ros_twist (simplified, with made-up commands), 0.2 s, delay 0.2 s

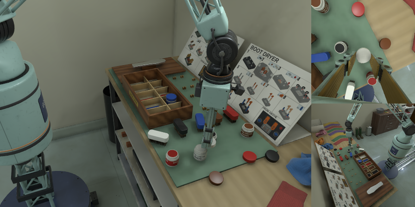R 669 -463 912, 0 0 -100, -61 -79 0, 48. Base. Camera 229 -1028 1525, 32 76 -56, 92 -39 0

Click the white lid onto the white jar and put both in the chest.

twist: {linear: {x: -0.053, y: 0.045, z: -0.048}, angular: {x: 0.00, y: 0.00, z: 0.00}}
gripper: {position: 0.039}
cmd_vel: {linear: {x: 0.000, y: 0.000}, angular: {z: 0.00}}
